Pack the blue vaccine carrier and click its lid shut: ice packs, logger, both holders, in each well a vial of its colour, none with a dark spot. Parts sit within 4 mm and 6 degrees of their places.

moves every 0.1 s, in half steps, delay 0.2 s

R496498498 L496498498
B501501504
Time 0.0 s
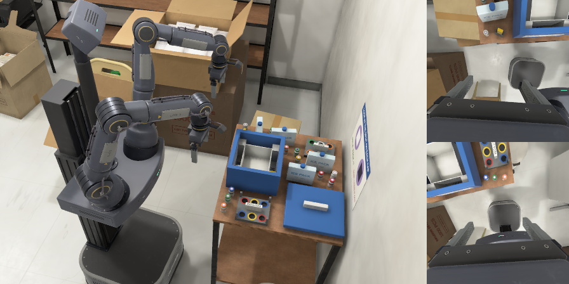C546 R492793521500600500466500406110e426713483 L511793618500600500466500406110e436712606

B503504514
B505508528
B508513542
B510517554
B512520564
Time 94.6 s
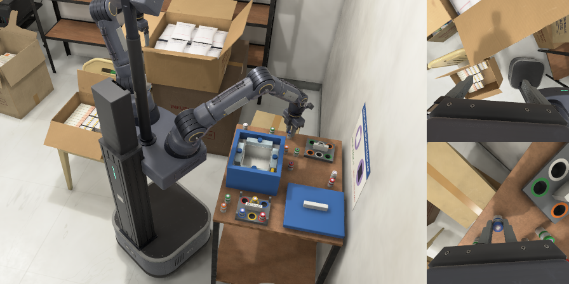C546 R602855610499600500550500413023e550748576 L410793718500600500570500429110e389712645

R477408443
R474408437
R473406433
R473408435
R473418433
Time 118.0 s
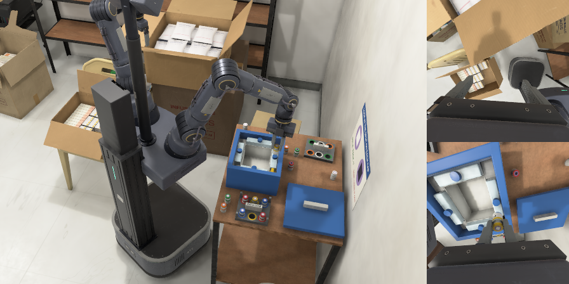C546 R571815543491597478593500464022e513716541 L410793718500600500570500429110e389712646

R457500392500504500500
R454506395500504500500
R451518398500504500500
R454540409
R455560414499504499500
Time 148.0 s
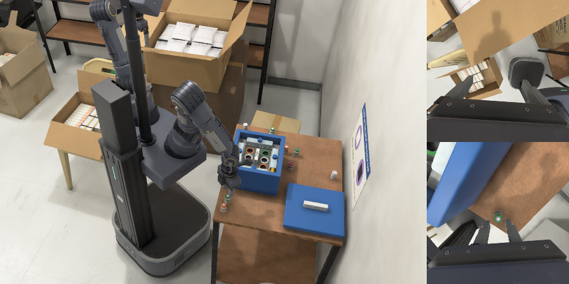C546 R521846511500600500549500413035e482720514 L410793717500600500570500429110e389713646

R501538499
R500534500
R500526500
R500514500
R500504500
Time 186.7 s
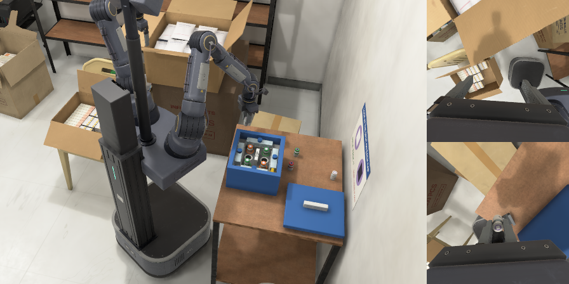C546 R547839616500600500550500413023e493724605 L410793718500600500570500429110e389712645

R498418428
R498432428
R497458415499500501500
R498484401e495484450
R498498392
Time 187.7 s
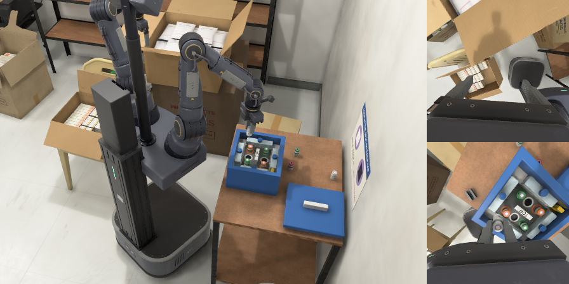C546 R546816571500600501549501413023e484709572 L410793718500600500570500429110e389712646

R500562465
R501556483
R500540494
R501522499
R500510500
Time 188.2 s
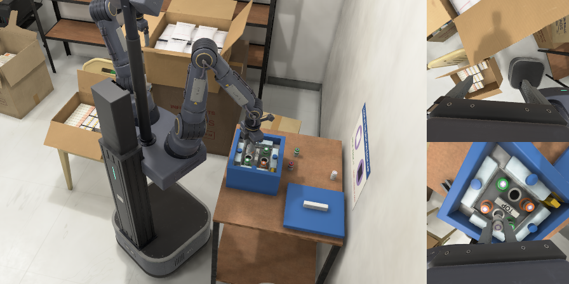C546 R545829557499600500549500413023e496709561 L410793718500600500570500429110e389712646

R499504499
R499502499
hold
hold
hold
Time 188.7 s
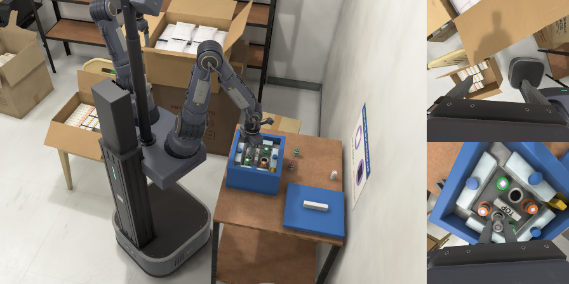C546 R545832557500600500549500413023e500710560 L410793718500600500570500429110e389712646

hold
hold
R497500500
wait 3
R500502497
R500506497
R500508497
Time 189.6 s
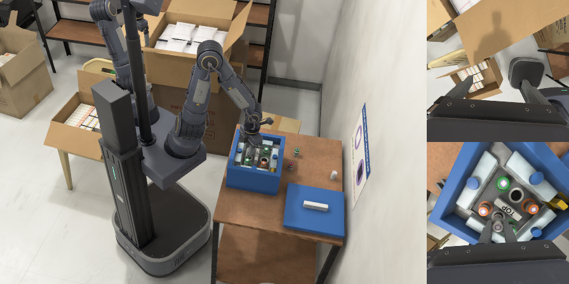C546 R545832557500600500549500413023e500710560 L410793718500600500570500429110e389712646

R499510499
R499512499
R499512499
R499510499
R500510500
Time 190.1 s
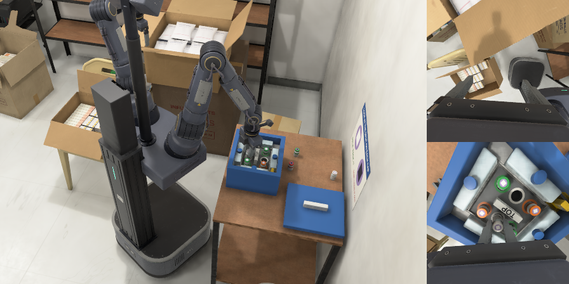C546 R545835557500600500550500413023e502711560 L410793718500600500570500429110e389712646

R500510500
R500510497
R500508497500500497510
R499504499500500497506
R499500499500500500500
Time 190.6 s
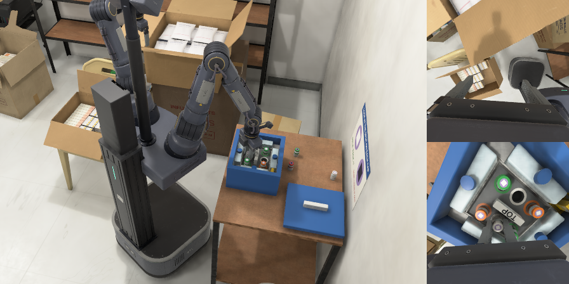C546 R545838557500600500549500413023e506712561 L410793718500600500570500429110e389712646

hold
hold
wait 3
R499494499
R499476499
R500456500
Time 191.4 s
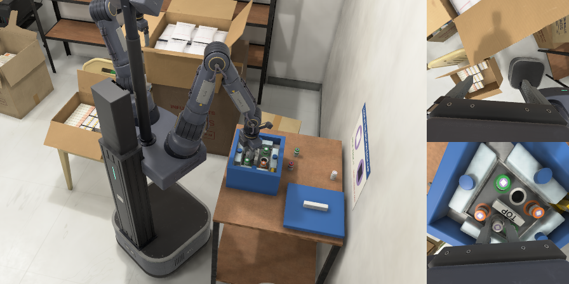C546 R545838557500600500549500413029e506712561 L410793718500600500570500429110e389712646

R503440497e440486506
R510434496500500500506
R537442496501500499500
R567462492504500496500
R584482487503500494500
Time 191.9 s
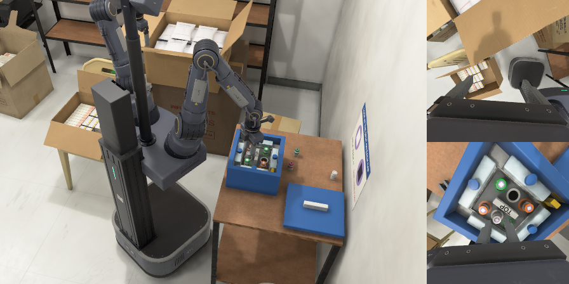C546 R546827557500600500549500413029e495709561 L410793718500600500570500429110e389712646

R587492487503500494500
R590494488503500494500e561516506
R597494486504500493500
R604496488503500492500
R608496487503500492500
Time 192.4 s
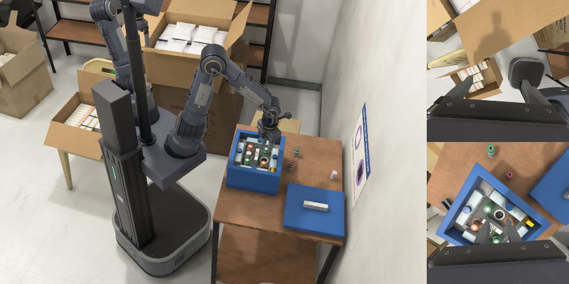C546 R566821554504600503549500413035e505711557 L410793717500600500570500429110e389712646

R609498485504500493500
R611504484504502493500
R610514483503502492500
R604526485503500492500
R601532485503500492500
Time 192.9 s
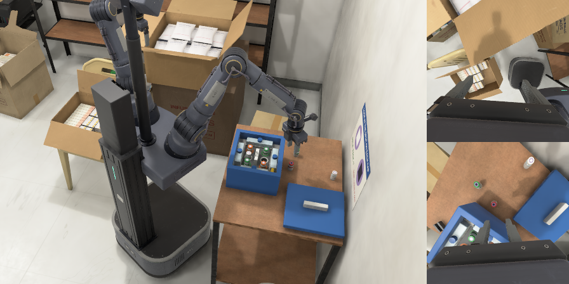C546 R594821551510599506549500413035e525721565 L410793718500600500570500429110e389713646

R604536485503500492500
R605536487504500493500
R602536487506500492500e571586491
R601538485505500490500e567592487
R592538488503500492500e557592479
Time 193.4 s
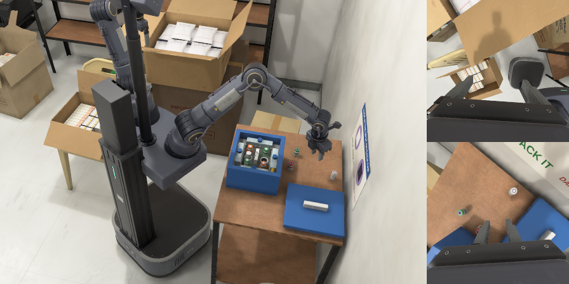C546 R621830548515598509550500413035e545738565 L410793718500600500570500429110e389712646

R574540491
R548542493502502496500
R527540497
R510530499
R503518500
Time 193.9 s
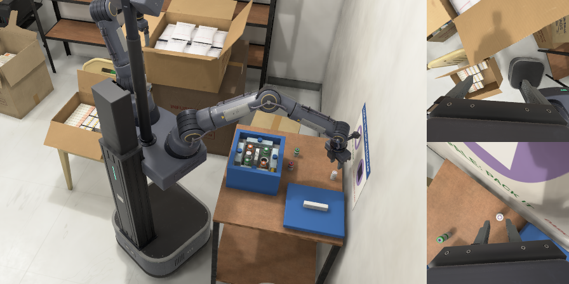C546 R642841545519597512550501413035e559760560 L411793717500600500570500429110e389713645

R497506500
hold
hold
hold
hold
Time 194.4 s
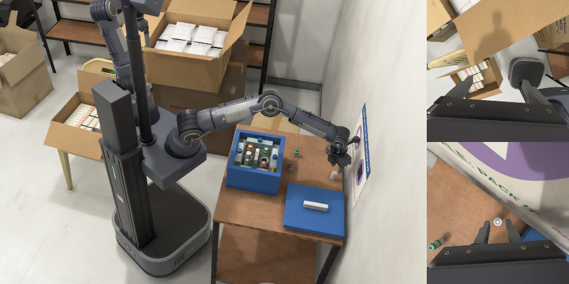C546 R644846545520597512549501413035e560764560 L410793717500600500570500429110e389713645

hold
hold
R499496501
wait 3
R497512500499498499500
R497528500
R497538500
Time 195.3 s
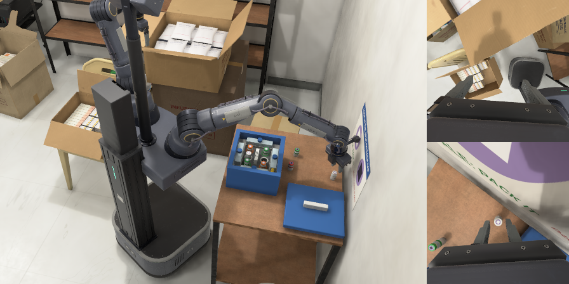C546 R644845545521597512549500413035e560764560 L410793718500600500570500429110e389713645

R499540499
R499536499
R499528499
R497516500
hold
